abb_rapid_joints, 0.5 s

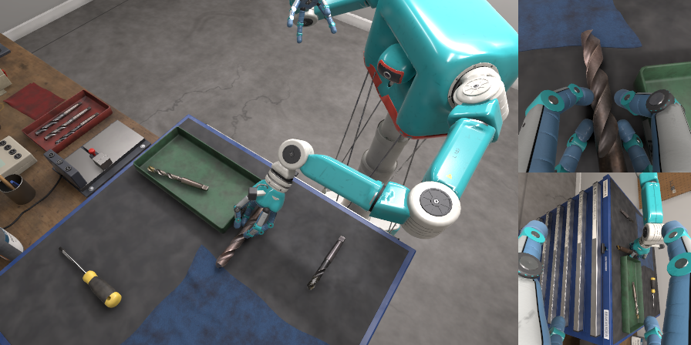R joints 49 32 -6 126 96 -88 63, 352 -78 212, 2 88 -47, 94 14 31, 126, tips 0 -73 123, 72 0 123, 0 72 123, -72 0 123. L joints 59 63 -56 96 -146 82 40, 606 424 25, 60 44 -67, 80 -27 54, 32, tips 0 22 123, 23 0 123, 0 -24 123, -25 0 124. Torso joints 601. Camera 624 779 773, -8 -56 -82, -99 14 0
T_ROB_R: MoveAbsJ [49.0,31.8,-5.5,125.6,96.5,-87.5,63.0], vmax, fine, tool0;
T_ROB_R: g_MoveTo 126.1;
T_ROB_R: Set_thumb [0.0,-72.5,123.2];
T_ROB_R: Set_index [72.4,0.0,123.3];
T_ROB_R: Set_middle [0.0,72.4,123.3];
T_ROB_R: Set_ring [-72.4,0.0,123.3];
T_ROB_L: MoveAbsJ [58.8,62.7,-56.4,96.3,-145.7,82.4,39.6], vmax, fine, tool0;
T_ROB_L: g_MoveTo 31.9;
T_ROB_L: Set_thumb [0.0,21.8,123.1];
T_ROB_L: Set_index [23.2,0.0,123.3];
T_ROB_L: Set_middle [0.0,-23.5,123.4];
T_ROB_L: Set_ring [-25.2,0.0,124.2];
Set_torso [600.9];

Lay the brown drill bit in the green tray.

T_ROB_L: MoveAbsJ [58.6,62.5,-56.6,96.6,-146.0,82.6,40.0], vmax, fine, tool0;
T_ROB_L: g_MoveTo 0.0;
T_ROB_L: Set_thumb [0.0,-9.9,103.1];
T_ROB_L: Set_index [-19.1,0.0,91.3];
T_ROB_L: Set_middle [0.0,19.7,90.7];
T_ROB_L: Set_ring [18.7,0.0,91.1];
